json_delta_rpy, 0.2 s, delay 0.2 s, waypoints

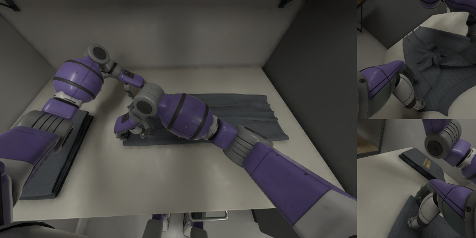R 330 218 837, 0 0 -100, -21 98 0, 53, tips 15 13 125, 21 81 126, 4 81 126, -13 81 122. L 541 262 838, 0 0 -100, -20 98 0, 53, tips 15 -13 124, 21 -80 125, 4 -81 125, -13 -81 122. Base. Head 9 57. Camera 163 10 1275, 53 8 -84, 15 -99 0

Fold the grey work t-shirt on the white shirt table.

{"right": {"position": {"x": -0.2, "y": 0.5, "z": -17.8}, "rotation": {"roll": 0.1, "pitch": 0.1, "yaw": 0.0}, "thumb": {"thumb_x": 0.0, "thumb_y": -0.6, "thumb_z": 0.0}, "index": {"index_x": 0.0, "index_y": 0.3, "index_z": 0.0}, "middle": {"middle_x": 0.0, "middle_y": 0.3, "middle_z": 0.0}, "ring": {"ring_x": 0.0, "ring_y": 0.6, "ring_z": 0.0}}, "left": {"position": {"x": 0.6, "y": -1.3, "z": -18.6}, "rotation": {"roll": 0.0, "pitch": 0.0, "yaw": 0.2}, "grip": 0.57, "thumb": {"thumb_x": 0.0, "thumb_y": 0.6, "thumb_z": 0.0}, "index": {"index_x": 0.0, "index_y": -0.3, "index_z": 0.0}, "middle": {"middle_x": 0.0, "middle_y": -0.6, "middle_z": 0.0}, "ring": {"ring_x": 0.0, "ring_y": -0.6, "ring_z": 0.0}}, "base": {"forward": 0.0, "left": -0.2, "turn_left": 0.0}}
